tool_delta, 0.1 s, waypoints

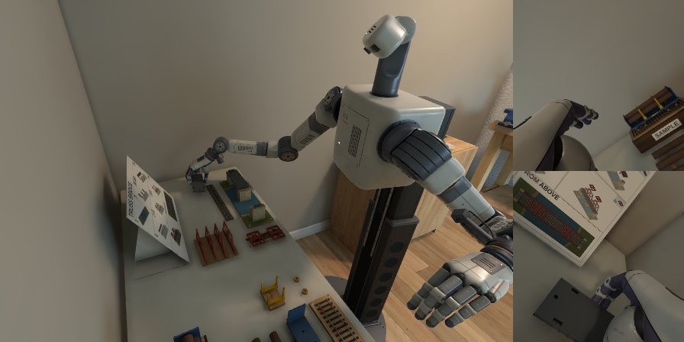R -289 726 1130, -15 99 1, -95 -14 -29, 52, tips 15 10 124, 24 77 125, 6 76 125, -10 41 58, -22 41 52. L 312 450 290, -52 82 -24, 74 58 34, 96, tips 15 12 123, 21 -106 124, 4 -106 125, -13 -107 122, -28 -104 102. Base. Camera 778, 0 51 86, 100 -1 0

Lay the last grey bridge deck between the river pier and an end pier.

R598415438468487492485t501521497i499490498m500488497r499502498l500501498 L500500500500500500500 B500500500
